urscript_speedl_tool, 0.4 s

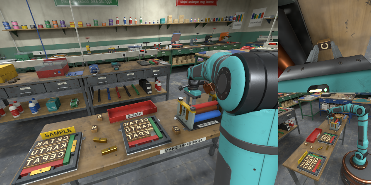R 332 466 747, 0 100 0, -33 0 94, 41. Camera 498, -2 43 90, 100 5 0

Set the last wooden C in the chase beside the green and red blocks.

speedl(in_tool([0.001, 0.001, -0.046, -0.01, 0.00, 0.00]), a=5)
rq_move(179)
